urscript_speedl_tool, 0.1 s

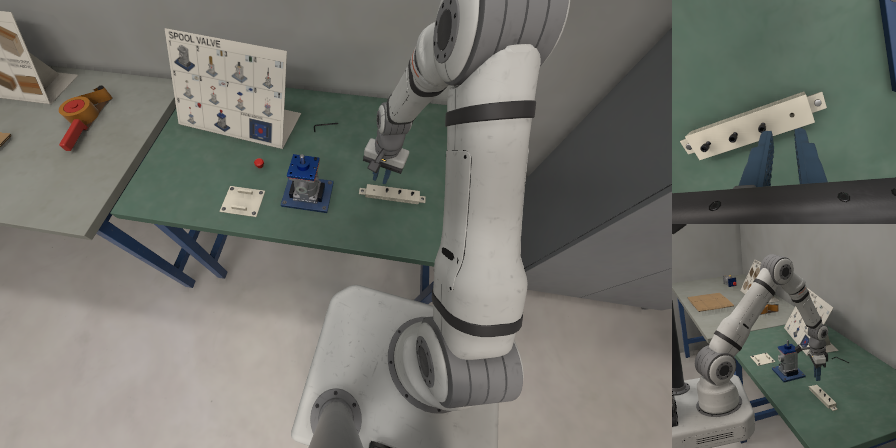R 134 681 524, 0 100 1, -91 -1 41, 20. Camera 767, 0 88 47, 100 0 0

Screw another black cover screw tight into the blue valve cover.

speedl(in_tool([-0.009, -0.082, 0.123, 0.04, 0.08, -0.66]), a=5)
rq_move(209)
